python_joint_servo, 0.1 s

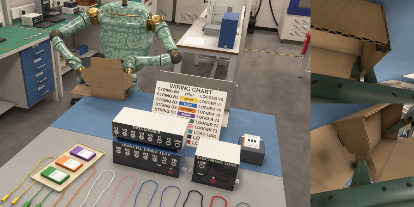R joints 67 43 -96 100 90 -20 53, 471 -54 46, 26 76 -60, -7 63 77, 0. L joints 59 42 -88 120 49 -99 120, 455 167 44, 58 6 -81, -10 100 0, 9. Torso joints 351. Base. Camera 2103 803 893, -86 -23 -46, -28 96 5
right.servo_j([1.164, 0.755, -1.674, 1.741, 1.579, -0.345, 0.921])
right.gripper.move(0.000)
left.servo_j([1.031, 0.741, -1.539, 2.103, 0.853, -1.725, 2.092])
left.gripper.move(0.009)
torso.move(0.351)
base.move(0.000, 0.000, 0.000)

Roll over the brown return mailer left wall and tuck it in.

right.servo_j([1.251, 0.838, -1.702, 1.796, 1.668, -0.513, 0.928])
left.servo_j([1.031, 0.742, -1.539, 2.103, 0.854, -1.724, 2.090])
left.gripper.move(0.000)
